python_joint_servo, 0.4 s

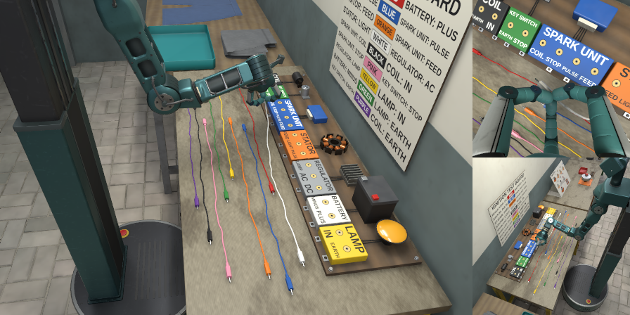R joints -1 11 100 58 -89 97, 496 147 105, 27 32 -91, 3 -95 -32, 1, tips 0 -6 133, 9 5 137, -9 5 137. Torso joints 746. Base. Camera 233 -894 755, 13 75 -65, 99 -14 3
arm.servo_j([-0.022, 0.188, 1.748, 1.009, -1.554, 1.688])
arm.gripper.move(0.001)
arm.move_thumb(0.000, -0.006, 0.133)
arm.move_index(0.009, 0.005, 0.137)
arm.move_middle(-0.009, 0.005, 0.137)
torso.move(0.746)
base.move(0.000, 0.000, 0.000)

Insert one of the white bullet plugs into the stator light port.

arm.servo_j([-0.025, 0.266, 1.802, 0.905, -1.791, 1.544])
arm.gripper.move(0.000)
arm.move_thumb(0.000, 0.003, 0.127)
arm.move_index(-0.008, -0.005, 0.122)
arm.move_middle(0.009, -0.005, 0.121)
